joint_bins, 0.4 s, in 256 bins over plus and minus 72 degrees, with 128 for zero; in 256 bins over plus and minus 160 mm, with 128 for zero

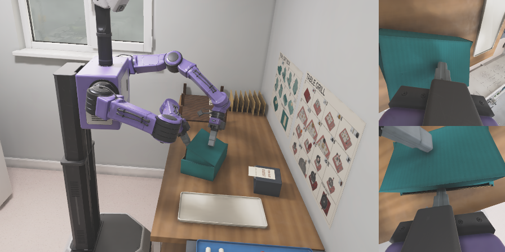R joints 80 29 79 121 12 106 -96, 439 -44 96, 48 -6 -87, -34 -93 -12, 0. L joints 104 -1 48 60 -4 -66 24, 547 -73 120, -19 -43 -88, -36 -81 47, 0. Torso joints 791. Base. Camera 346 -1370 835, 6 90 -43, 100 -4 6

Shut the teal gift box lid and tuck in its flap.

129 126 127 130 127 131 131 0 126 128 127 130 127 132 126 0 128 128 128 128
